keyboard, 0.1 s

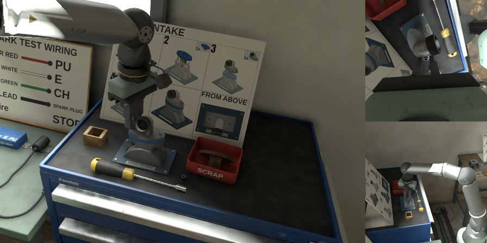R -73 418 588, 0 100 0, -58 0 -81, 17. Camera 522, 6 57 82, 99 -11 0

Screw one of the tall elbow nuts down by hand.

> a1 r2 q12
